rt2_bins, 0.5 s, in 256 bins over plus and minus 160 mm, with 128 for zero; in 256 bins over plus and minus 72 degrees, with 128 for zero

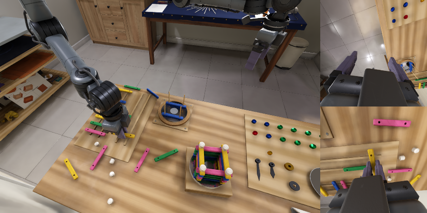R 379 -262 54, 0 0 -100, 54 -84 0, 13. L 594 269 219, 0 0 -100, 0 -100 0, 94. Base. Camera 705 -351 556, -48 44 -76, 70 71 -3

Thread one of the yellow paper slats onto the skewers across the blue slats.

0 136 203 164 128 128 189 227 128 128 128 128 128 128 0 128 128 128
